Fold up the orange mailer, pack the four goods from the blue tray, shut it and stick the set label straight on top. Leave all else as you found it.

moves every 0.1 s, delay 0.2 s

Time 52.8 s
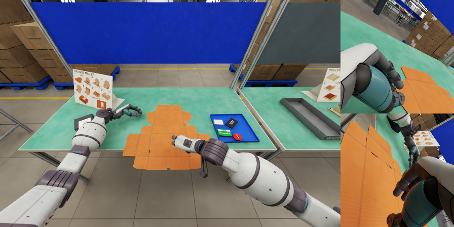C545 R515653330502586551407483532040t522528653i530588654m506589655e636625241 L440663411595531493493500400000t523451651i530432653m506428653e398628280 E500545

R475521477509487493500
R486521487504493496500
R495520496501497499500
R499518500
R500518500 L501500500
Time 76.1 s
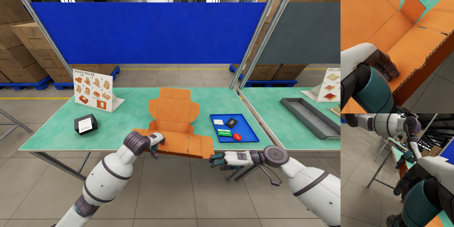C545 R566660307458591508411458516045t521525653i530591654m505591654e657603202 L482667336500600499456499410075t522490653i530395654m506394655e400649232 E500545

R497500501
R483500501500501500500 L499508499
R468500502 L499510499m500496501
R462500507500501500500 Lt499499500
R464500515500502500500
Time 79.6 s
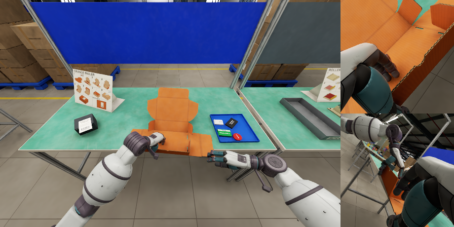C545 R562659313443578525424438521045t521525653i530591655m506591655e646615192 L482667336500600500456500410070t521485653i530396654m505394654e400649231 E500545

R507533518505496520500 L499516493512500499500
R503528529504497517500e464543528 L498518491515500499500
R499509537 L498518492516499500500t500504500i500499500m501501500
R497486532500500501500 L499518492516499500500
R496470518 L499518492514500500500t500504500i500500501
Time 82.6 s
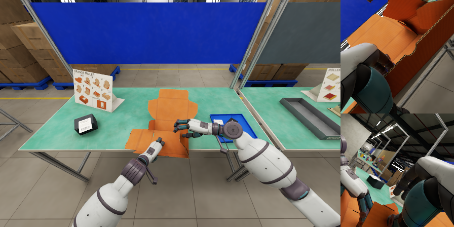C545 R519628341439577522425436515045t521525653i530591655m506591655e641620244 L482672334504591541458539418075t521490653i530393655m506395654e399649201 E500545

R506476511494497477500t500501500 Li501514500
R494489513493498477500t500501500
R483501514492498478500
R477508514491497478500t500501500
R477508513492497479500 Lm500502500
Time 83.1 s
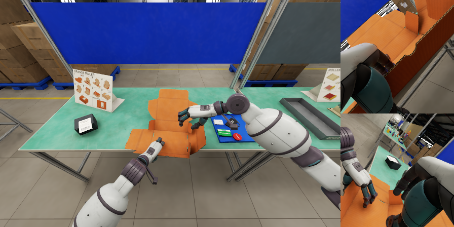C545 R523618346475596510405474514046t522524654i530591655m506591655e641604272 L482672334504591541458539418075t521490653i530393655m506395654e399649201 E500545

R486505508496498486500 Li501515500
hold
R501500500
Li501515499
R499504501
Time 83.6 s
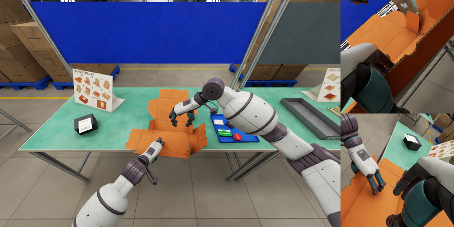C545 R517621349499600501401499512045t522525654i530591655m506591655e631602287 L482672334505591541458539418075t521490653i530393655m506395655e400649201 E500545

R496523502 Li501516499m500501500
R494543502
R494553502
R494553503500500500500
R493553503 Li501516499
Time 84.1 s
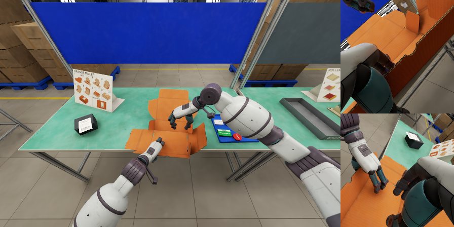C545 R515633350499600500401499512045t522525654i530591655m506591655e629608284 L482672334505591541458539418075t521490653i530393655m506395654e399649201 E500545

R493552503 Lm501500500
R495546502
R497540501 Li501517499m500499500
R499533501
R500527500 L499505497495501502500
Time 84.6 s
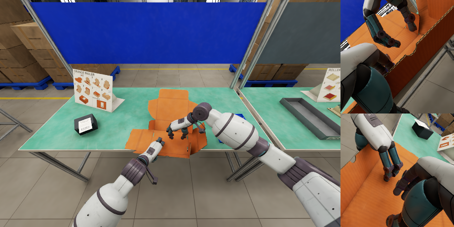C545 R512660351499600500401499512045t522525654i530591655m506591655e624617279 L482672334505591541458539418075t521490653i530393655m506395654e399649201 E500545

R500516500 L498486494489500503500
L497465491483499503500
L495450488482500502500i499500500
Rt499501500 L492448487483500501500i499488501
Ri500501500 L486453496482497496500i499486501
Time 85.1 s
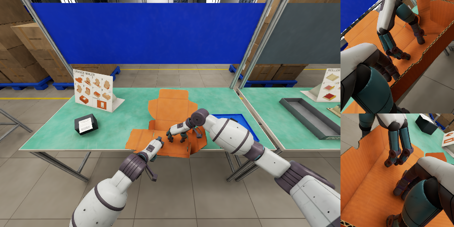C545 R512666352500600501401500512046t522524653i530590655m506591655e623619278 L481663331503597526458525412067t521490653i531410654m506394654e397649213 E500545

L481460508481494490500i500490500
Ri499500500 L476467522481490483500
Rt499501500 L472475531481487479500i500498500
L469484533483487476500
Rt499502500 L467491532486487474500
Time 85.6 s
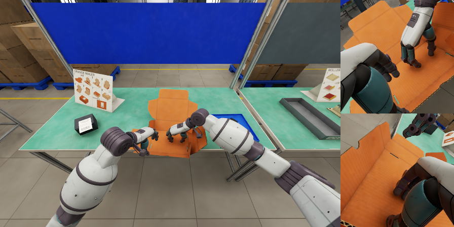C545 R512666351500600500401500512046t522525653i530591655m506591655e623619278 L472641333520598495470502405074t521490653i530395654m506394654e398648232 E500545

Ri500501500 L465498530488486473500
L466502526489487475500
L479504516493492485500e512506496
L493502507498497495500e507503498
hold
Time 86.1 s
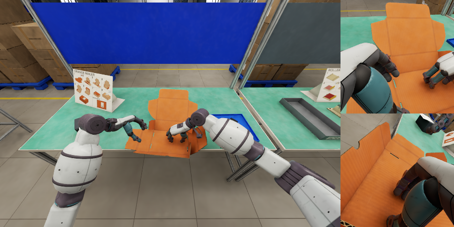C545 R512666351500600500401500512046t522524653i530591654m506591655e623619278 L457637347564575484490487401075t521490653i530394655m506394654e403651232 E500545

Rt498503500 L501501501
hold
hold
L500502502
L501502502
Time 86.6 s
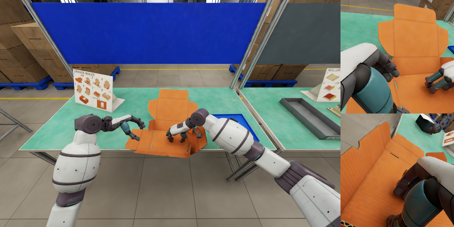C545 R512667352500600500401500512045t522525653i530591654m506591655e623619278 L456637347565574484491487401075t521490653i530394655m506394654e404651232 E500545

L501502502
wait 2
Lt500502500i500497499m500499500
Lt500515500i500483496m500490499
Lt500535494i500465489m500473494
Rt498503500 Lt500546482i500456481m500461486
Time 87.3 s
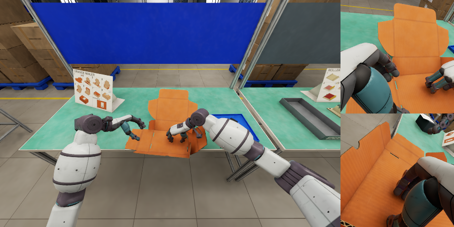C545 R512667352500600500401500512045t522525653i530591654m506591655e623619278 L457637348565574484491487401081t521493653i530390654m506392654e404651232 E500545

Ri500500501 Lt500538480i500462480m500456479
Lt499523483i500478485
Lt500510490
Lm500495496
Rt498504499 Lt501502497
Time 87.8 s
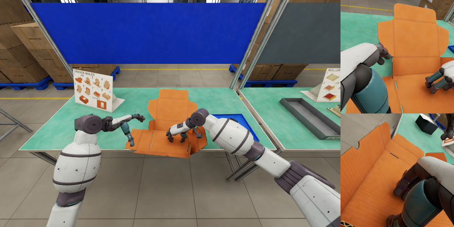C545 R512667352499600500401499512045t521525653i530590655m506591655e623619278 L457637348565574484491487401119t521543633i530341631m506341633e404651232 E500545

L501501504499500500500
Ri501500500 L510501519494499499500
L521501537487499498500
L522501543483498496500
Ri501500500 L516502538480497494500
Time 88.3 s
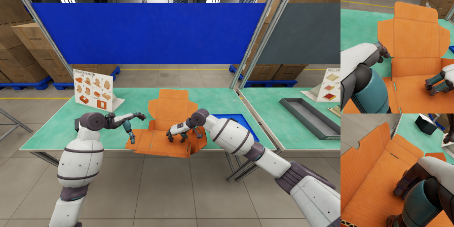C545 R512667352499600501401499513045t521525653i530591655m506591655e623619278 L461637355567571478492478403119t521545630i530341630m506340632e406650244 E500545

L505503527478495492500e516492540
L498502517477494491500
L504505508482494492500
Rt497505500i499500500 L516507503489496494500
L527506499
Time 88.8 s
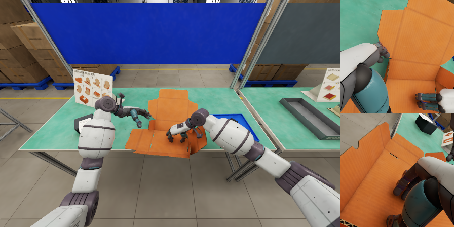C545 R512667352499600500401499513046t522524653i530591655m506591655e623619278 L466637366578548461493444418119t521545630i530340630m506340632e414646262 E500545

L531502498499501502500
Rt497505500 L524502498501507510500e493492513
L513503497502513517500e472480522
L502506491505511515500m501500500e471486508
L498509483509506507500
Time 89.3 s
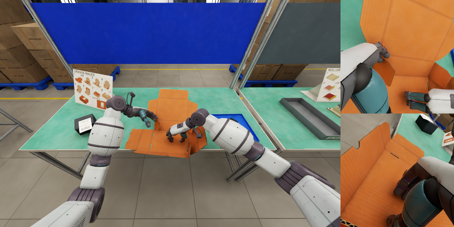C545 R512667351500600500401500513045t521526653i529591655m506591655e623619278 L477639364569555453493441420119t521545630i530340630m505340631e412643268 E500545

Ri500499500 L498512476514502501500
L497513474519500499500
L497516475521500498500i499501501
L498518477520500497500
Ri501499500 L498519480519500497500
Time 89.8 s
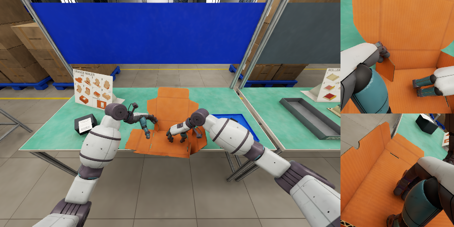C545 R512666351500600500401500513045t521525654i530591655m506591655e623619278 L476645353563571469492466406119t521545630i531339629m506340631e405648248 E500545

L498520483518500497500i499502502
L498520484517500497500
L498520485516500498500
Rt497504499 L498514490510499499500
L499507497
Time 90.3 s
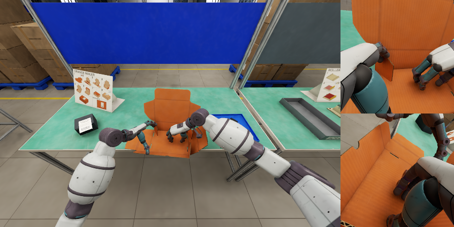C545 R512666351500600500401500513045t521525654i530591655m506591655e623619278 L476655344566575494491500400119t521545630i530339630m506339631e405652218 E500545

Ri500499500 Li499502501
hold
hold
L500505500501500499500
L500507499503500499500
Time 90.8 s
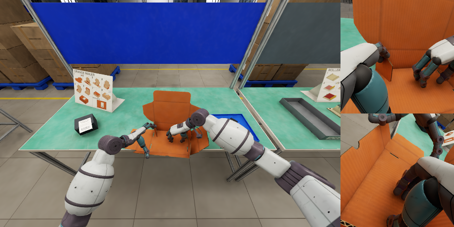C545 R512667351500600500401500513045t521525653i530591654m506591655e623619278 L475656343566575497492504400119t521545630i530340631m506340631e406653214 E500545

Lm499500500
hold
hold
L499502502t500498501i500503502m500502502
L499502503500501500500t500494504i500505505m501505505
L499501503t500492508i500509508m501509508
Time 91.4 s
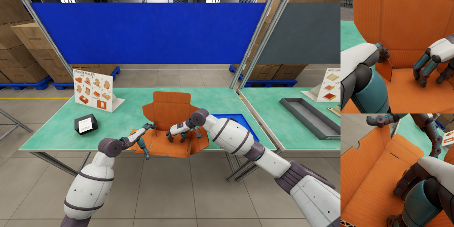C545 R512667351500600500401500513045t521525653i530591654m506591655e623619278 L475657342567574500492507401119t521545630i530340631m505340631e406653212 E500545

L499500503t500489510i499511510m500511510
Rt498505500 L499501504499500500500t499488510i499513511m500511510
L499501504t498487509i499513510m500511509
L499501505499500500500i500513509m500511508
L499501505499500500500t497492506i500513508m500512507
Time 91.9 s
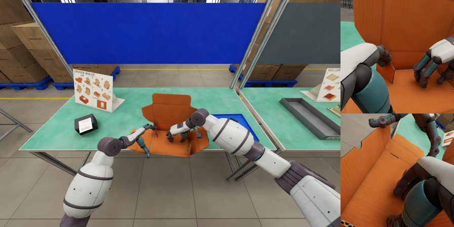C545 R512667352500600501401500513045t521525653i530591654m506591655e623619278 L474656343567574499491507401119t524537638i530351642m506352644e405652213 E500545

L500502506t497502499m500505503
Ri500498501 L499502505t497502498i499503500m500499498
L499502505t497501498i498504501m500499499
Ri500498500 L499501504t498495502i498505501m500501500
L499501505
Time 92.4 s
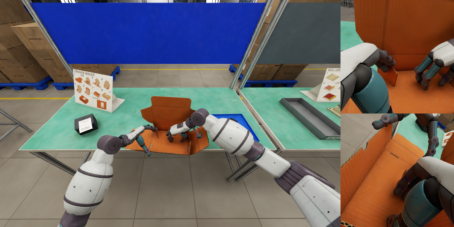C545 R512666351500600500401500513045t521525653i530591655m506591655e623619278 L474655345567575499491507401119t523534641i531362648m506362649e405652215 E500545

Rt498505499 L499501505500500500500t499496502
L498501505t499496502i499504502m500502501
L498501505501500500500t499495502i499504502m500502501
L498501505t499495502i499504502m500502501
Ri500499500 L499502504t500494502i499505502m500503502
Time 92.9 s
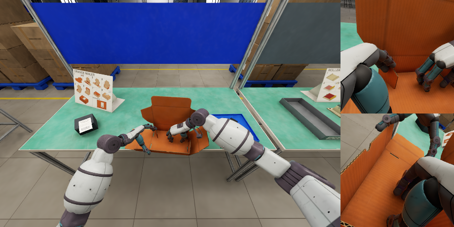C545 R512666351500600500401500513045t521525653i530591655m506591655e623619278 L473655346567574500491508401119t522527644i531366650m505365651e404652216 E500545

L499503505500500500500t500494502i499505502m500503502
L499505505t500494502i499505502m500503501
L498506505t499494502i499506502m500503501
L498506505t499491504i499509504m500506502
L499507504t499490504i498508503m500506502
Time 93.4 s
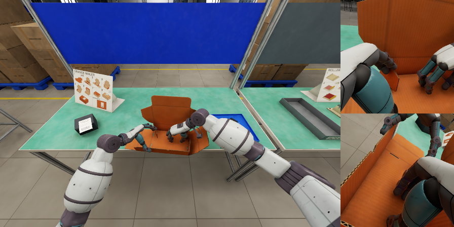C545 R512667352499600501401499513045t521525653i530591655m506591655e623619278 L473655348567574501491510401119t522519647i531373653m505370653e404652216 E500545

L500508503t500488505i497510503m500507502
L500509502t500490503m500505501
L500511501496500501500t500490502i496508501m500504500
Rt499505500 L501511501t499495502i497505501m500502500
Lt499499501i496503500m500500499
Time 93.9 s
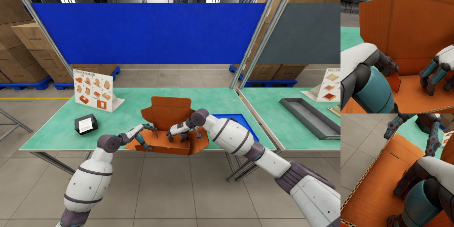C545 R512667352499600501401499513045t521525653i530591655m506591655e623619278 L472655349567574503492511401111t522511651i533379656m506378655e404652216 E500545

Lt499502500i496501500m500498500
Lt499502499i496500499
Lt499503499i496499499m500497500
Lt499496503i495507499m500506500
Ri501498500 Lt499496503i495506499
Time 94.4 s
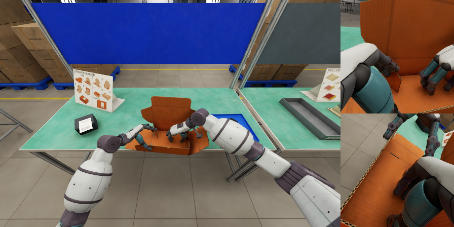C545 R512667352500600501401500513045t521525653i530591655m506591655e623619279 L472656349567574503492512401114t522513651i535378656m506378655e404652216 E500545

Lm500505500
Lt500497502
hold
hold
R501510504489500502500
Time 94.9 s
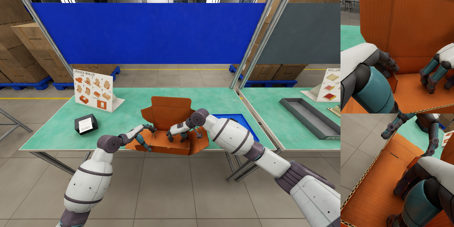C545 R512666352500600501401500513045t521525653i530591655m506591655e623619279 L472656348567574502492510401115t522516651i534379654m505383655e404652216 E500545

R501509508478500503500t499504499
R501508511474500504500i500500499
R502507510475500503500t501502499i499501500 Lt500495502
R503507506483500501500t501498500m499504503
R502506502494500499500t501496501
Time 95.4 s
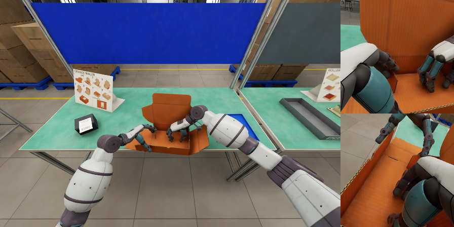C545 R512666353495596473401499513039t520529653i530589654m507588652e615619287 L472656348567574502492510401115t522516651i534379654m505383654e405652216 E500545

R503501497508500497500m498505504 Li496504500
R504493494519500497500m498506504
R504486492523500497500e529491482
R501478491522499497500m500501500
R497465491514499499500m501498499
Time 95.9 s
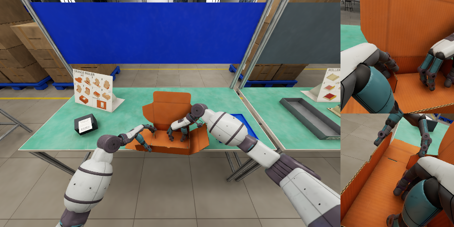C545 R513664352497599484401499513046t521525653i530590655m505593656e622617282 L472656348567574502492510401115t523516651i534379654m504383654e404652216 E500545

R495454490505500501500
R503449490502501507500m501498499
R515452487504502514500
R527456484506503519500
R534460483507503522500
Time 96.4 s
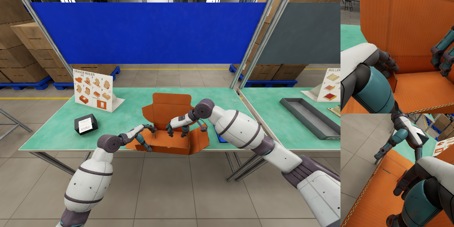C545 R514641347492600504401492513045t521525654i530590655m506591655e634610276 L472656348567574502492510401114t523516651i534379654m504383654e405652215 E500545

R543471486506502522500
R550483489505501520500
R555495493504501517500
R558504495502500515500
R558509496501500514500
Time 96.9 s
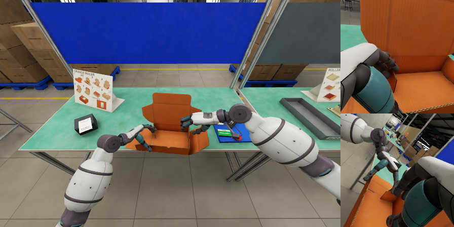C545 R533624340458589516412455514045t521525654i530590655m506591655e655602245 L472656348567574502492510401114t522515651i534379654m504383654e404652216 E500545

R558510496501500514500
R556515496502500514500
R552522496502500514500
R539533497501500512500e484527477
R524542499501500509500e481527488
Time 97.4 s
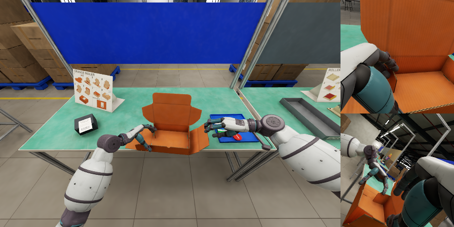C545 R562627338436574520426433511045t521525654i530590655m506591655e655607222 L472656348567575502492510401114t522515651i534379654m504383654e404652216 E500545

R509547501500500508500e477530495
R498546502500500508500e475531499
R482536502500500506500e476527502
R469522503500500503500e480521504
R462510505500500501500e483516506
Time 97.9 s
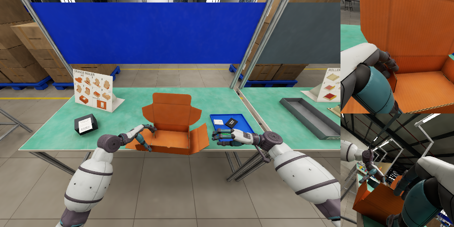C545 R569648337424561521439421510045t521525654i530590655m506591655e643623219 L472656348567575502492510401114t522515651i534378653m504383654e404652216 E500545

R460505504500500501500e485515506
R460501504501500502500e485514506
R459500504e485513507
R459495505500501500500e489509509
R461493505499501496500i500501500e497502512
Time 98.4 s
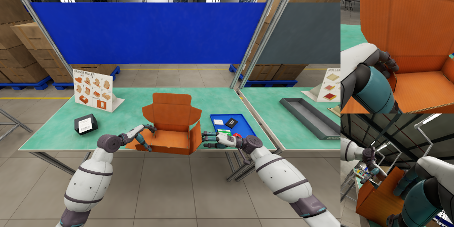C545 R548651339421558522443419509045t521525654i530590655m506591655e634631223 L472656348567575502492510401114t522515651i534378653m504383654e404652216 E500545

R465495505497500487500e513486522
R469498505496500478500i501505501e527469534
R476504504496500473500i501505501
R484509502496500472500
R489513501496500473500
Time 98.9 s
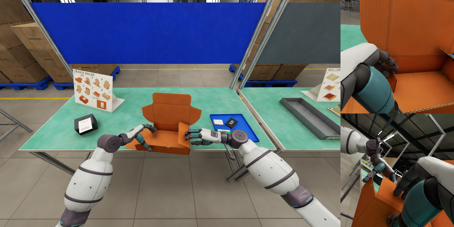C545 R529650341437575519426434512045t521525654i530590655m506591655e642621238 L472657348567575501491510401114t522515651i534378653m504383654e404652216 E500545

R490516502495499473500i500499500
R492517502494496474500
R493515502493493476500t501503499
R496510502495495484500
Rt501504499i499499500
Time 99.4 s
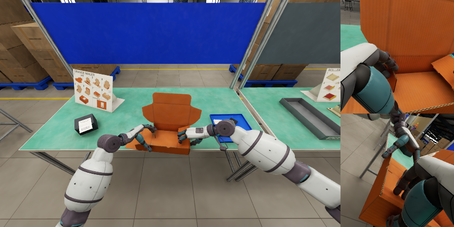C545 R526657341479597510403478511048t521523654i530592655m506592655e642611260 L472657348567575502492510401114t522515651i534378653m504383654e404652216 E500545

hold
Rt500505500
R501503501t500505500 Li497506501
R501504502499500496500t500505500i500498500 Li497504501m502498500
R501507503499500492500i500498499m499498499 Lt499495502i497500502m502495500
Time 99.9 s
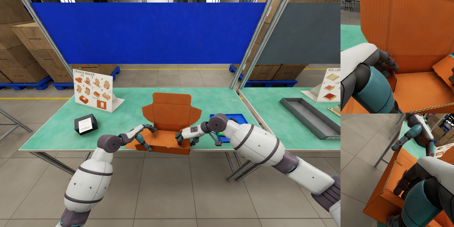C545 R526658341488599507401488509048t522524653i529592655m506592655e641611263 L472656348567575502492510401115t522515651i534378653m504383654e404652216 E500545

R500510503498500491500t500504499 Li497498501m502492500
R500511502498500491500i500498499 Lt499494502i496499501
R501511501499500492500m500499500 Lt499492502m501493500
R502511500500500494500 Lt499492502i495503501m501493500
R503509500t499501500 Lt500493502i494504501m502493500
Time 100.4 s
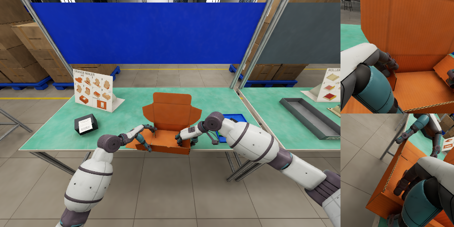C545 R527662341502600505400501509043t522527653i529590654m505590654e638611268 L472657348567575501491509401118t522513652i535372654m505378654e404652216 E500545

R503506500t499500501i501500501 Li493499500m502499501
R502504501t500498501m501501501 Lt500490503i495503501m501504501
Rt500497501 Lt500484503i495508502m501507500
Lt500481503i495511502m501509500
hold
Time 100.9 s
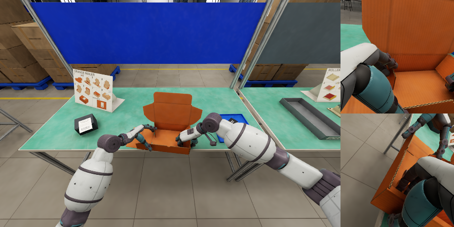C545 R528665341505600505401505509043t521527653i530591655m506590655e637612268 L472657348566575501491509401114t522507654i534369653m504376655e404652216 E500545

Lt499490502i496509503
R501501500500500501500t500504500i499499500m500496500 Lt499497500i496504502m502504501
R502501500500500505500t500506500m500494500 Lt499500499i496502501m502503500
R504501499500500508500t500506500 Lt499503498i496500500
R506501500501500509500t500505500m500500499 Lt499504498m501501500
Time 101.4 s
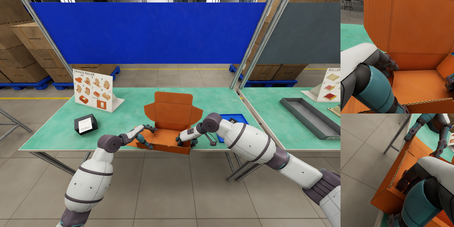C545 R528665341504600505400503509043t521527654i530591655m506589655e638612266 L472657348567575501492509401097t522497656i533376656m504383654e405652216 E500545

R507501500501500509500t501505498i500495499m500497498 Lt500504499i497498499
R505501500501500508500t502518495i500486497m500492497
R504502500501500507500t503529490i500478494m500487496 Lt500501500
R504501500501500507500t503531488i500478493m500487496
R503500500501500507500t502527490i500483495m500490498
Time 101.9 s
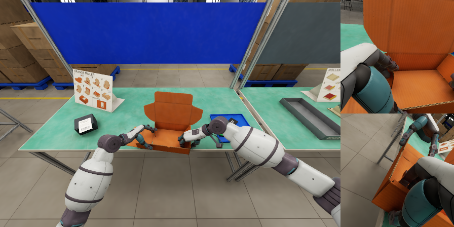C545 R530665341488599507401488509026t522538652i530584654m506584653e642611259 L472657348567575501491509401102t522502654i533376656m504383654e404652216 E500545

R502500500500500506500t502518493i500487496m500493499 Lt500501500
R502501500500500504500i500486496m500494499
Rt502519493i499483495m500492498
Rt502520492i499482494m501491497
Rt502521492i499482494m501490497 Li497497499
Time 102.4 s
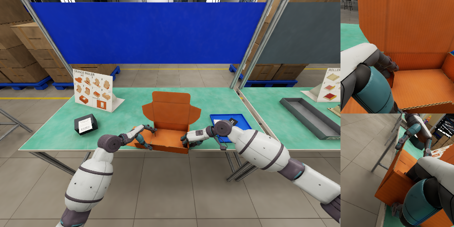C545 R531665341479597508403478509004t523551649i530575652m506575652e644612255 L472657348567575501492509401104t522504654i533377656m504383654e404652216 E500545

Rt502523491i500481493m501489496
R500500500
Rt502524490i500480493m500488495
R500500499
Lt500503500m501499500
Lt500499500m501501500
R500500500 Lt500502500m501492500
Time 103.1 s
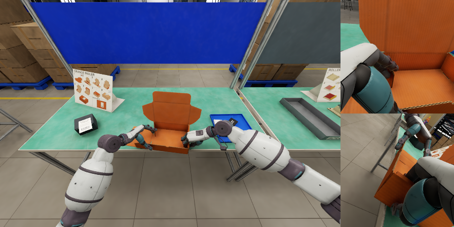C545 R531665341479597508403478509003t522550650i529574654m506574653e644612255 L472657348567575501491509401104t522504654i533376655m504383654e404652216 E500545

Rm501487494 Lt500503500
hold
R498499500499500495500 Li496500499m502493500
R496498500499500488500 Lt500501500m502492501
R495497501499500484500 Li495501499m502491501
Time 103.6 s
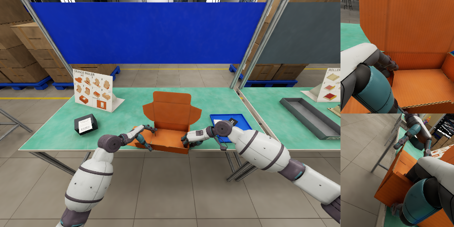C545 R531665340481598507402481509003t523550651i529573654m506573653e643612257 L472657348566575501491509401111t521509653i533374655m504380654e404652216 E500545

R495499501498500483500 Li495498498m503491500
R496500501498500484500 Li494498498m503490500
R496500501499500485500 Li493497497m503490499
R498500501499500489500i500483493m500489494 Li493496496m504489499
Li492497496m504490499
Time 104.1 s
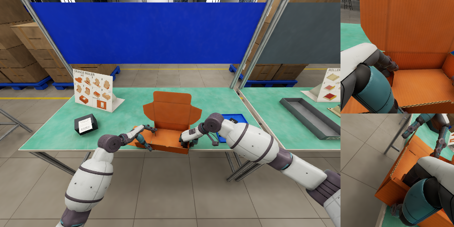C545 R530665341510599505401510509003t523548652i529572653m506571653e638611269 L472657348566575501491509401113t521509653i533374655m504377655e404652216 E500545

Rt501528487i500484493 Lm505492500
Li492501500
Li492503501m505496501
Li491506502m506498501
Li491506502m506499500
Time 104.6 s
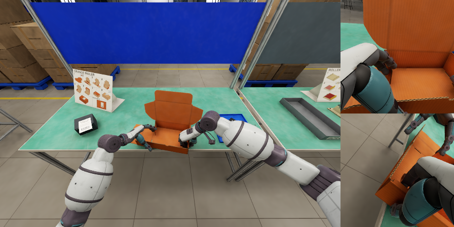C545 R530665341514599504401514509003t523548652i530572653m505570652e636611271 L472658348566575501491508401119t521509653i532369652m504371654e404652216 E500545

Li491507502m506499500
R499500500 Li491507502m507500500
Li491508502m507500500
Li491508502m507501500
L500501501500502498500t500505499i490503501m508495500
L497497504501507495500t500508497i490498498m508491498
Rt500528487i499485494m501490494 L495492506502510493500t500510496i490495496m509488496
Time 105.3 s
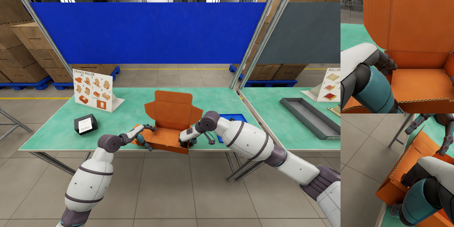C545 R530665341514599504401514509003t523548652i530572653m505570652e636611271 L472657348566575501491509401116t521509653i531373654m504372654e404652216 E500545

R500500500 L496491505501507492500i491493496m508490496
R501500499500498500500 L499493501499502493500i494491495m506493497
R502500498500497500500 L502496499499499496500i501491496m499502500
R502500498501497500500 L504499498499497499500i503492497m497506502
R502501498501496499500t499527487 L503501497499496500500i504492497m494507502
